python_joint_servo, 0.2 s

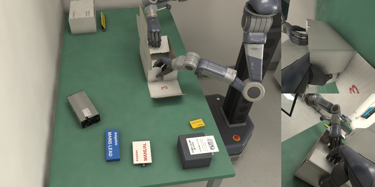R joints 54 56 -79 91 97 -75 -63, 439 -108 91, 0 19 -98, -2 98 19, 59, tips 16 7 124, 21 81 126, 4 80 125, -12 80 122, -27 81 109. L joints 78 29 -98 109 50 -53 -81, 470 104 41, 66 1 -75, -2 100 0, 0, tips 13 -41 124, 22 -53 126, 6 -52 125, -13 -51 122, -27 -50 109. Torso joints 566. Base. Camera 705 1146 1019, -9 -68 -72, -99 15 -1
right.servo_j([0.939, 0.971, -1.378, 1.581, 1.692, -1.314, -1.094])
right.gripper.move(0.059)
right.move_thumb(0.016, 0.007, 0.124)
right.move_index(0.021, 0.081, 0.126)
right.move_middle(0.004, 0.080, 0.125)
right.move_ring(-0.012, 0.080, 0.122)
right.move_little(-0.027, 0.081, 0.109)
left.servo_j([1.369, 0.512, -1.710, 1.895, 0.881, -0.920, -1.408])
left.gripper.move(0.000)
left.move_thumb(0.013, -0.041, 0.124)
left.move_index(0.022, -0.053, 0.126)
left.move_middle(0.006, -0.052, 0.125)
left.move_ring(-0.013, -0.051, 0.122)
left.move_little(-0.027, -0.050, 0.109)
torso.move(0.566)
base.move(0.000, 0.000, 0.000)

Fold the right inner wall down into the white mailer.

right.servo_j([0.908, 1.003, -1.403, 1.587, 1.636, -1.313, -1.037])
right.gripper.move(0.058)
right.move_index(0.021, 0.076, 0.126)
right.move_middle(0.004, 0.083, 0.125)
right.move_ring(-0.012, 0.075, 0.122)
right.move_little(-0.027, 0.077, 0.109)
left.servo_j([1.402, 0.513, -1.742, 1.874, 0.916, -0.885, -1.464])
left.move_thumb(0.021, -0.082, 0.100)
left.move_index(0.018, -0.027, 0.114)
left.move_middle(0.005, -0.044, 0.120)
left.move_ring(-0.012, -0.046, 0.119)
left.move_little(-0.027, -0.049, 0.108)
